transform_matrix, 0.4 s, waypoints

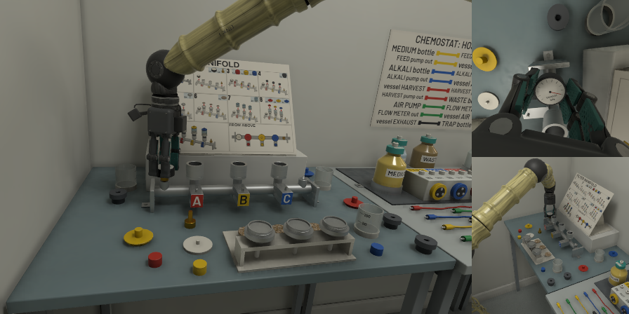R 894 48 108, 0 0 -100, 74 -68 0, 48. Camera 215 298 362, 79 -54 -29, -54 -84 8
matrix: 0.676 0.736 0.001 0.894 0.736 -0.676 0.003 0.048 0.003 -0.001 -1.000 0.108; gripper: 0.048

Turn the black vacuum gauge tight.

matrix: 0.675 0.737 0.004 0.894 0.737 -0.675 -0.002 0.048 0.001 0.005 -1.000 0.109; gripper: 0.063
